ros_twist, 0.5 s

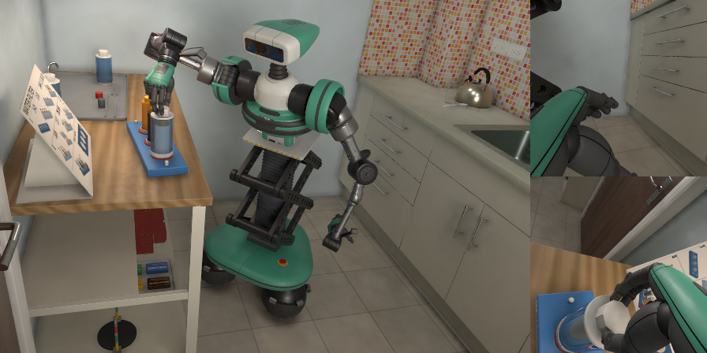R 553 -170 1039, 2 -1 -100, 96 26 1, 36, tips 14 20 124, 24 71 125, 7 72 125, -10 43 56, -22 42 51. L -112 350 433, -77 32 -55, 60 63 -48, 96, tips 15 12 123, 21 -106 124, 4 -106 125, -13 -107 122, -28 -104 102. Base. Camera 1581 697 1532, -80 -38 -47, -48 87 12

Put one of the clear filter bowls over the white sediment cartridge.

right_twist: {linear: {x: 0.003, y: -0.002, z: 0.000}, angular: {x: 0.02, y: -0.01, z: -1.67}}
right_gripper: {position: 0.021}
right_thumb: {thumb_x: 0.002, thumb_y: -0.002, thumb_z: 0.000}
right_index: {index_x: 0.000, index_y: 0.000, index_z: 0.000}
right_middle: {middle_x: 0.000, middle_y: 0.000, middle_z: 0.000}
right_ring: {ring_x: 0.000, ring_y: 0.000, ring_z: 0.000}
right_little: {little_x: 0.000, little_y: 0.000, little_z: 0.000}
left_twist: {linear: {x: 0.000, y: 0.000, z: 0.000}, angular: {x: 0.00, y: 0.00, z: 0.00}}
left_gripper: {position: 0.096}
left_thumb: {thumb_x: 0.000, thumb_y: 0.000, thumb_z: 0.000}
left_index: {index_x: 0.000, index_y: 0.000, index_z: 0.000}
left_middle: {middle_x: 0.000, middle_y: 0.000, middle_z: 0.000}
left_ring: {ring_x: 0.000, ring_y: 0.000, ring_z: 0.000}
left_little: {little_x: 0.000, little_y: 0.000, little_z: 0.000}
cmd_vel: {linear: {x: 0.000, y: 0.000}, angular: {z: 0.000}}
